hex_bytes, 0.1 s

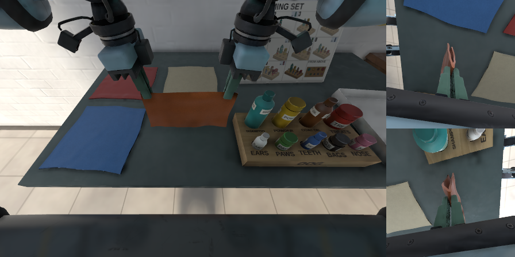R 90 217 269, -10 100 0, -3 0 -100, 5. L -120 217 271, 10 99 0, 2 0 100, 5. Base. Head 0 54. Camera 386, 0 81 58, 100 0 0

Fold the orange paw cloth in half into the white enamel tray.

7FD77D7B2800800800F537F68797A7800800800F63800800800800800
